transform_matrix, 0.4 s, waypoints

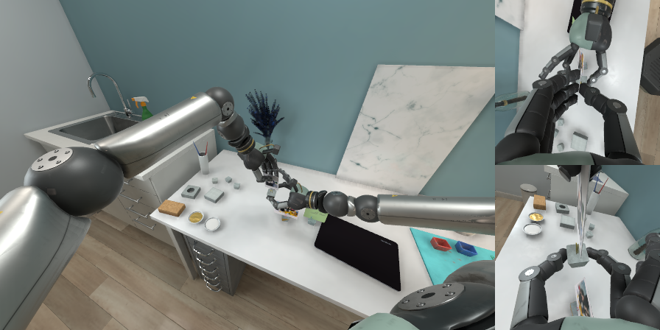R 546 -302 180, 79 49 -36, 60 -72 35, 23, tips 0 -22 144, 23 98 132, 0 19 146, -23 99 132. L 536 -275 284, -9 -54 -84, -67 65 -35, 0, tips 0 10 144, 23 -3 146, 0 -3 146, -23 -3 146. Camera 136 -35 651, 76 -30 -57, -36 -93 0
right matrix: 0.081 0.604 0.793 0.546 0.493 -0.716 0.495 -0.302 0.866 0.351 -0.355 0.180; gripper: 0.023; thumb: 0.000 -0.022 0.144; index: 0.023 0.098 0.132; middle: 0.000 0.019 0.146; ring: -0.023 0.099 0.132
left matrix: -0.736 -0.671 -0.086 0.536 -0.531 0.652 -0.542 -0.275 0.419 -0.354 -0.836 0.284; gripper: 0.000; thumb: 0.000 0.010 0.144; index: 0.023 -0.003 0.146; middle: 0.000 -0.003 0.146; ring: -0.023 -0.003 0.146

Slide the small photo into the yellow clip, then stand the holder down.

right gripper: 0.009; thumb: 0.000 -0.006 0.138; index: 0.023 0.099 0.132; middle: 0.000 -0.003 0.137
left matrix: -0.741 -0.666 -0.091 0.540 -0.525 0.658 -0.540 -0.275 0.420 -0.352 -0.837 0.282; thumb: 0.000 -0.004 0.137; index: 0.023 0.004 0.143; middle: 0.000 0.004 0.143; ring: -0.023 0.004 0.143
